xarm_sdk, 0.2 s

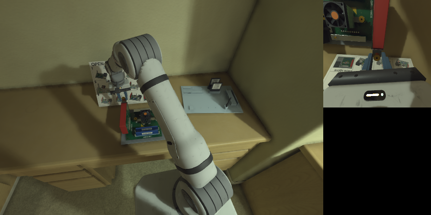R 631 252 141, 0 0 -100, -9 100 0, 26. Camera -1 136 778, 63 -12 -77, -19 -98 0
arm.set_servo_cartesian([631.5, 252.3, 141.4, -179.8, -0.3, -174.7])
arm.set_gripper_position(201)

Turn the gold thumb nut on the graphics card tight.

arm.set_servo_cartesian([631.5, 252.3, 141.5, -179.7, -0.3, -174.9])
arm.set_gripper_position(108)
